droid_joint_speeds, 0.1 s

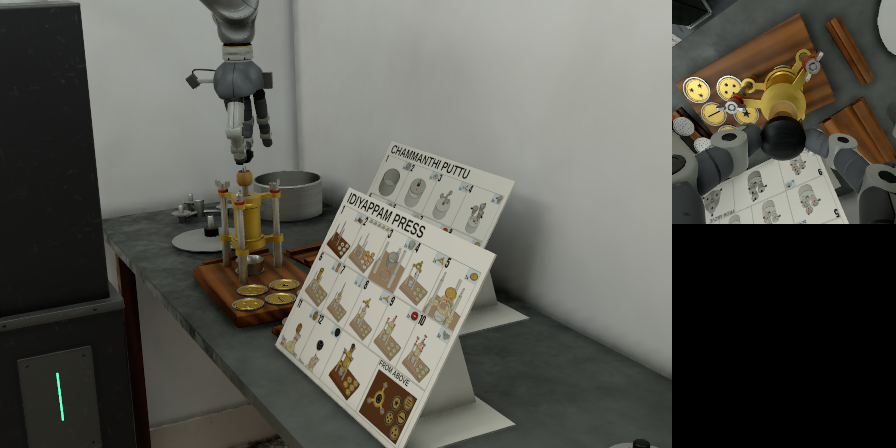R joints 45 20 -36 118 2 54 -73, 163 -442 1062, 0 0 -100, 85 -53 0, 32, tips 0 -30 175, 30 94 177, 0 25 177, -30 103 173. Torso joints 843. Base. Camera -1524 175 1437, 86 -42 -29, -44 -90 -3

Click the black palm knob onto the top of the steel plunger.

[0.01, 0.07, 0.01, 0.03, 0.10, -0.09, -0.03, 0.89, 0.000, 0.000, 0.000, 0.000, 0.000, 0.000, 0.000, 0.000, 0.000, 0.000, 0.000, 0.000, -0.011, 0.000, 0.000, 0.00]
